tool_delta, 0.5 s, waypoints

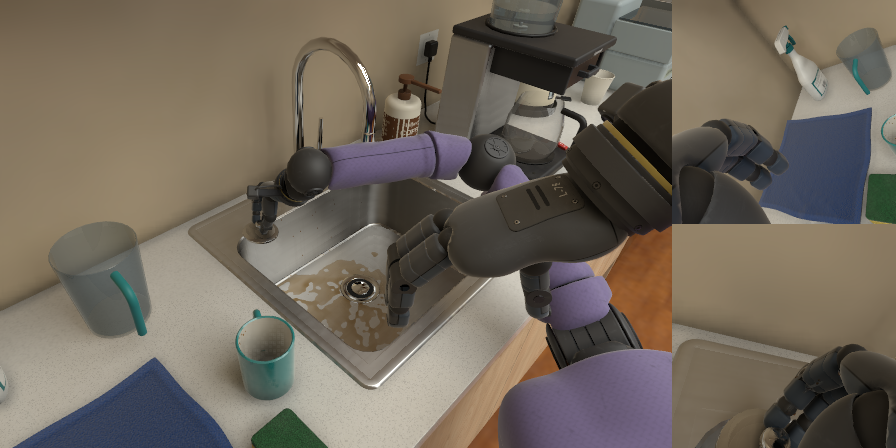R -119 558 687, -26 96 -8, -31 0 95, 14, tips 17 27 105, 26 57 106, 7 57 106. L 103 252 227, 0 100 0, 100 0 0, 83, tips 17 11 104, 26 -92 107, 7 -92 107. Camera 789, 2 63 78, 100 -3 0

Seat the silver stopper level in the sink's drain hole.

R392438474491500535486t503514496i500490497m500495499 L500499500500500500500
